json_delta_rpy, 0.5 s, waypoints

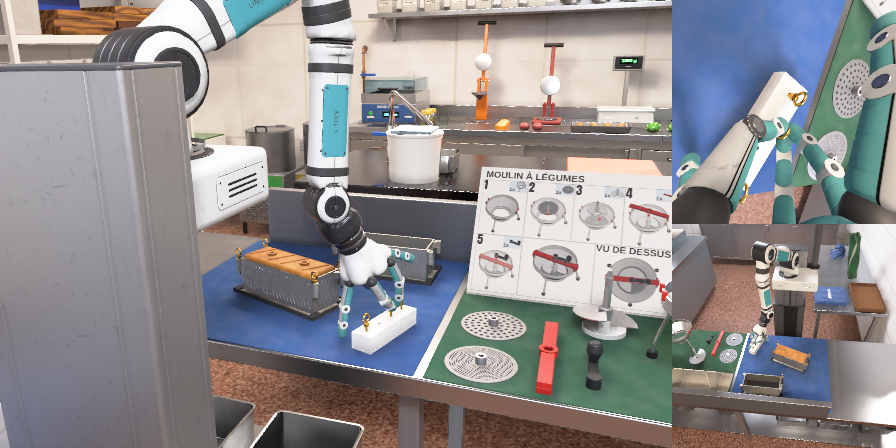R 448 -204 66, 36 -36 -86, -54 -83 12, 1, tips 0 -6 145, 108 -35 133, 6 7 147, -6 8 147, -107 -35 134. Base. Camera -588 -529 552, 88 37 -29, 38 -92 -2

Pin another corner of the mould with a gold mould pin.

{"arm": {"position": {"x": 0.0, "y": 0.0, "z": 14.8}, "grip": 0.15, "thumb": {"thumb_x": 0.0, "thumb_y": 27.5, "thumb_z": -22.9}, "index": {"index_x": -11.2, "index_y": 3.7, "index_z": 8.2}, "middle": {"middle_x": -16.9, "middle_y": -23.0, "middle_z": -21.7}, "ring": {"ring_x": 16.4, "ring_y": -22.1, "ring_z": -20.5}, "little": {"little_x": 11.0, "little_y": 3.5, "little_z": 8.0}}}
